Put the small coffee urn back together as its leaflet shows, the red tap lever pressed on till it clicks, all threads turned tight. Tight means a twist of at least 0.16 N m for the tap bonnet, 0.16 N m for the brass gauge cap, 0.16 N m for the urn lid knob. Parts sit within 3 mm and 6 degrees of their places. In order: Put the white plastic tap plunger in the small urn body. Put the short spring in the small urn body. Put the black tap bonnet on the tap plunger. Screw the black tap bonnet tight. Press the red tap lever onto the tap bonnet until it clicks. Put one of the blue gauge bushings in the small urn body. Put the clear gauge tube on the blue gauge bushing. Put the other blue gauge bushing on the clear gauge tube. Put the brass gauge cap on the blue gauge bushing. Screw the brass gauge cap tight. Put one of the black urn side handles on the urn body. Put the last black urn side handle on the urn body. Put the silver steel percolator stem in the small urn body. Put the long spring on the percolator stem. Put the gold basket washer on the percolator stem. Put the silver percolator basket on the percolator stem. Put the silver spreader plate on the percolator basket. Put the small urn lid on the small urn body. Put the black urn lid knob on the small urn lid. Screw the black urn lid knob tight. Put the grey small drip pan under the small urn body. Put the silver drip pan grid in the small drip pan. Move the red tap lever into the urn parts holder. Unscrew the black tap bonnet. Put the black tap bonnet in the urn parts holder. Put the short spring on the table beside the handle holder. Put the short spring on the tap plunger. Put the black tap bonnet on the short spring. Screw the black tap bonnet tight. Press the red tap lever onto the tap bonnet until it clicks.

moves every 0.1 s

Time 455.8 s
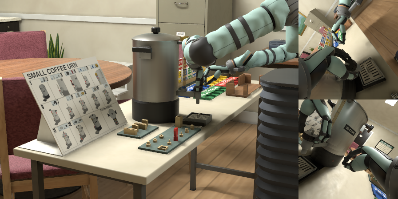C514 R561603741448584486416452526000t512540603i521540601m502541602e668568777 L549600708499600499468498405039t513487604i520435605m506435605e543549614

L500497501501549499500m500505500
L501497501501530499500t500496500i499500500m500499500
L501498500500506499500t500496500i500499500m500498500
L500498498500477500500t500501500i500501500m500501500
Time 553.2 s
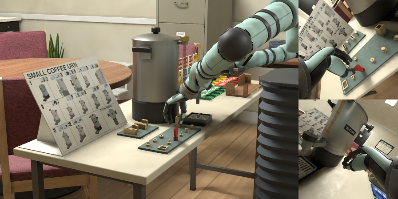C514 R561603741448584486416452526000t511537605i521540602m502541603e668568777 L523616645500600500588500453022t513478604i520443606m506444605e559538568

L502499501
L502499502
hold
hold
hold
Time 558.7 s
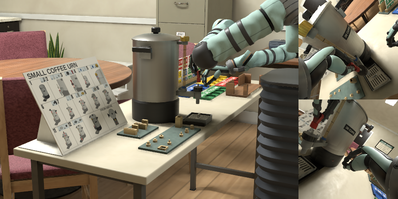C514 R561603741448584486416452526000t511537605i521540602m502541603e668568777 L549584709497600502593503464003t512470604i520455606m504454605e547555631

L501507500
L501506499
L501503498
hold
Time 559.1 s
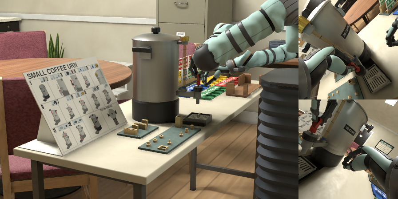C514 R561603741448584486416452526000t511537605i521540602m502541603e668568777 L549587709496600504593505464003t512470604i520455606m504454605e548557629

L501499499
hold
hold
L501501499
L501503499
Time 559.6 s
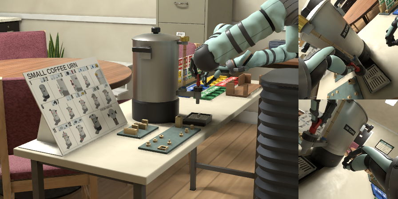C514 R561603741448584486416452526000t511537605i521540602m502541603e668568777 L549588709496600504593505464003t512470604i520455606m504454605e548557629

L500504499
L500504499
L501505499
L501507499
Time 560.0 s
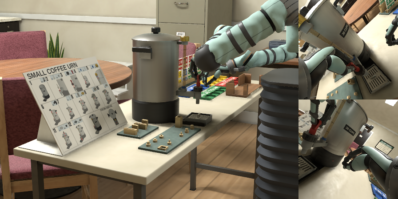C514 R562602741448584486416452526000t511537605i521540602m502541603e668568777 L549588709495600504593506464003t512470604i520456606m504454605e548557629

hold
hold
hold
L501502499e498498500
L501499499t503487496i498508497m501505498
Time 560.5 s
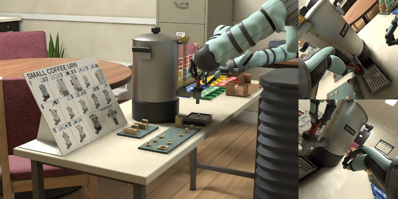C514 R562603741448584486416452526000t511537605i521540602m502541603e668568777 L549588709495600504593506464003t512470604i520456606m504454605e548557629

L500499499t501496499i499503499m500502499
Lt500501500i500499500m499500500
Lt500501500i500499500m499499500
Lt500501500i500498500m500498500
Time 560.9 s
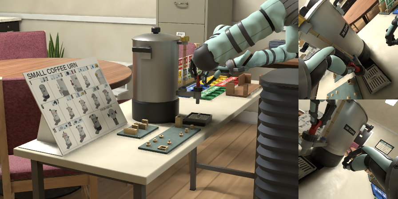C514 R561603741448584486416452526000t511537605i521540602m502541603e668568777 L549588709496600504593505464006t512472604i520454606m504453605e548556629

Lt500502500i500498500m500497500
Lt500505500i500493500m500494500
Lt501508500i500490500m500492500
Lt501505500i500491499m501494500
